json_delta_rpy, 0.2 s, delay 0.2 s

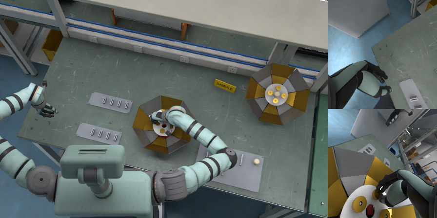R 415 -167 117, 1 2 -100, 49 87 2, 6, tips 2 32 102, 21 48 104, 5 53 105. L 426 322 217, -1 -60 -80, 15 -79 59, 16, tips 13 -25 105, 20 -54 105, 6 -54 106. Base. Camera -234 -222 1718, 41 1 -91, 0 -100 -1

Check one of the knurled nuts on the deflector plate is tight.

{"right": {"position": {"x": -0.8, "y": 0.0, "z": -0.9}, "rotation": {"roll": 0.0, "pitch": -0.2, "yaw": -10.4}, "grip": 0.00, "thumb": {"thumb_x": -0.3, "thumb_y": -5.9, "thumb_z": 2.9}, "index": {"index_x": 0.4, "index_y": 2.7, "index_z": 1.0}, "middle": {"middle_x": -0.5, "middle_y": 2.3, "middle_z": 0.9}}, "left": {"grip": 0.21}}
